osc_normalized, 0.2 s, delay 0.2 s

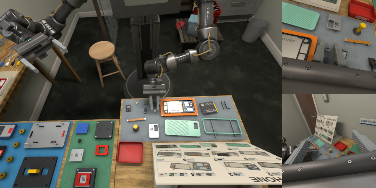R 498 -366 345, 65 76 -7, 76 -65 2, 110. L 571 3 33, 82 -4 -58, -5 -100 0, 21. Camera 874 -43 675, -52 -3 -85, 5 100 -6

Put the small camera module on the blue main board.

[0.000, 0.000, 0.000, 0.000, 0.000, 0.000, -1.00, 0.001, -0.002, -0.016, 0.000, 0.000, 0.000, 0.62]
